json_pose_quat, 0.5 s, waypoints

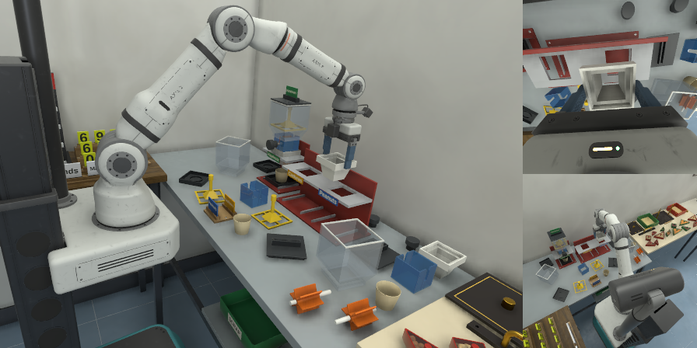R 647 -162 234, 0 0 -100, -6 -100 0, 85. Base. Camera -147 -845 585, 56 74 -38, 82 -57 7
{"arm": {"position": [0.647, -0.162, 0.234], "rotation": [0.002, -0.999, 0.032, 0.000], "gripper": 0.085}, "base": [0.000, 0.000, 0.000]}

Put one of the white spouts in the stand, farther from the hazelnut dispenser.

{"arm": {"position": [0.666, -0.188, 0.209], "rotation": [0.000, -0.999, 0.032, -0.001], "gripper": 0.076}}
